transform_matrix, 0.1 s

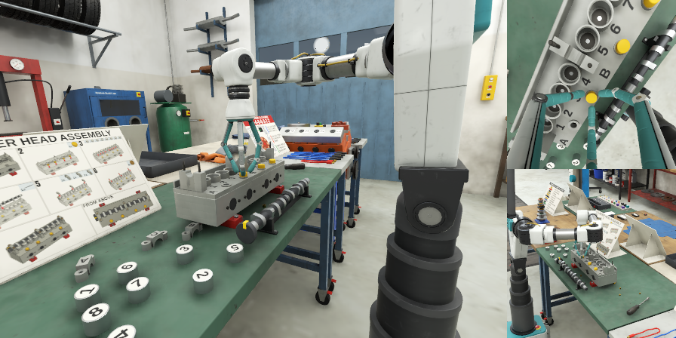R 454 -43 913, 0 -1 -100, -100 -5 0, 32, tips 0 -22 199, 19 11 199, -19 12 200. Base. Camera 42 538 1083, 53 -82 -23, -84 -53 -4
matrix: 0.049 -0.999 -0.001 0.454 -0.999 -0.049 -0.009 -0.043 0.009 0.002 -1.000 0.913; gripper: 0.032; thumb: 0.000 -0.022 0.199; index: 0.019 0.011 0.199; middle: -0.019 0.012 0.200
base: 0.000 0.000 0.000

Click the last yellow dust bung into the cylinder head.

matrix: 0.049 -0.999 -0.001 0.453 -0.999 -0.049 -0.009 -0.042 0.009 0.002 -1.000 0.946; gripper: 0.033; thumb: 0.000 -0.023 0.199; index: 0.020 0.011 0.199; middle: -0.020 0.011 0.200
